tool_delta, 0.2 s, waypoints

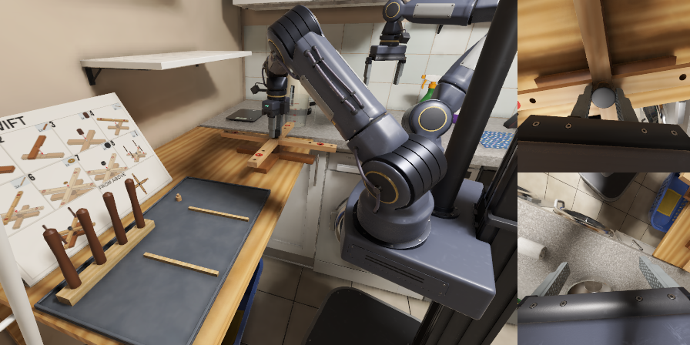R 455 145 1000, 0 100 0, -99 0 -15, 110. L 59 305 898, -1 100 0, 59 0 80, 35. Base. Camera 401, 0 46 89, 100 1 0

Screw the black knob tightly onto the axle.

R500500500500500500500 L500499501500500517465 B500500500
